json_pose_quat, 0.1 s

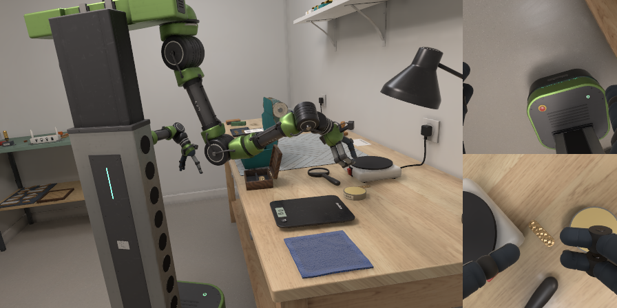R 50 -798 959, -4 -57 -82, -94 31 -17, 34, tips 0 -26 129, 12 26 131, -12 25 130. L 554 23 757, 2 -1 -100, -39 -92 0, 126, tips 0 75 145, 12 -74 147, -12 -74 147. Base. Camera -1045 -690 1323, 92 27 -28, 25 -96 -10
{"right": {"position": [0.050, -0.798, 0.959], "rotation": [0.187, 0.538, -0.788, 0.234], "gripper": 0.034, "thumb": [0.000, -0.026, 0.129], "index": [0.012, 0.026, 0.131], "middle": [-0.012, 0.025, 0.130]}, "left": {"position": [0.554, 0.023, 0.757], "rotation": [0.001, 0.980, -0.197, 0.009], "gripper": 0.126, "thumb": [0.000, 0.075, 0.145], "index": [0.012, -0.074, 0.147], "middle": [-0.012, -0.074, 0.147]}, "base": [0.000, 0.000, 0.000]}

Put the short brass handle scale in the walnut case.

{"right": {"position": [0.059, -0.784, 0.958], "rotation": [0.227, 0.660, -0.684, 0.212], "gripper": 0.035, "thumb": [0.000, -0.027, 0.129]}, "left": {"rotation": [0.002, 0.980, -0.197, 0.008]}}
